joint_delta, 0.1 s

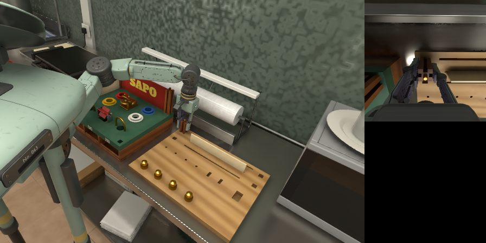R joints 1 110 86 88 -110 -94 -63, 591 -401 60, 0 0 -100, -47 -88 0, 27. Torso joints 616. Base. Camera -261 -468 704, 80 7 -59, 17 -98 11

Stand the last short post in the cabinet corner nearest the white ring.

R501504495495497493502490 B500500500
